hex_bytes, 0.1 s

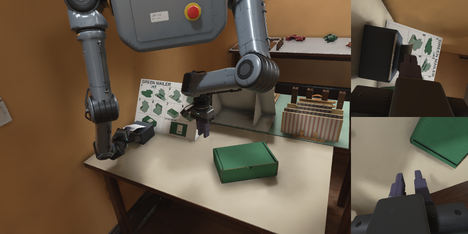R 55 607 942, 0 100 0, 69 0 -72, 21. L -329 675 1150, 9 8 99, 5 -100 8, 0. Base. Camera 1565, -5 48 88, 99 11 0

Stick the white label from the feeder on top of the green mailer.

800800800800800800C6373083E77A8077E2803FFF800800800
